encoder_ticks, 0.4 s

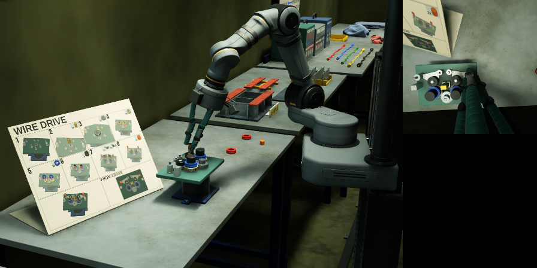R joints 50 -93 17 105 -34 54 13, 501 104 136, 33 -2 -94, 44 -88 17, 18. Torso joints 716. Base. Camera 181 1736 699, 17 -94 -31, -98 -18 1
2615,986,2239,3246,1663,2658,2201,18,716,0,0,2048

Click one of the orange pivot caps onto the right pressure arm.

2616,984,2237,3248,1662,2658,2203,33,716,0,0,2048
